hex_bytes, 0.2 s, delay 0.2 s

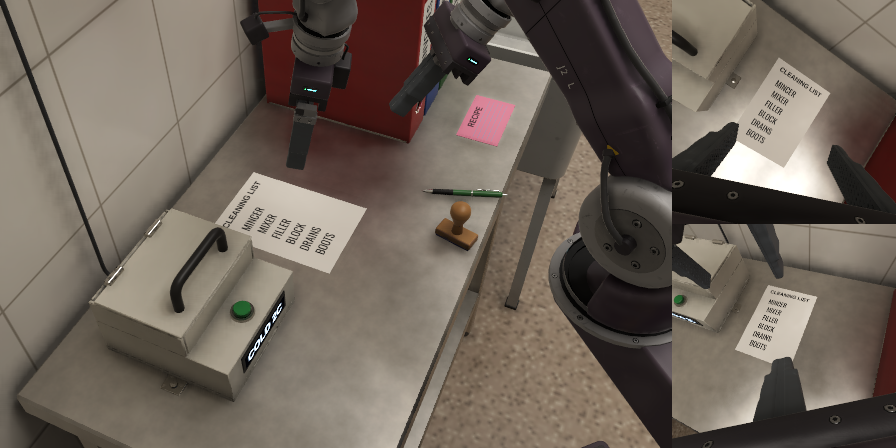R 94 653 823, -57 82 -9, -15 0 99, 0. L -48 648 764, -17 98 12, 8 -11 99, 104. Camera 856, 0 74 67, 100 0 0

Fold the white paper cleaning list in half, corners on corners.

80780B8018087F4801FFF80E81081B8078298C20DF
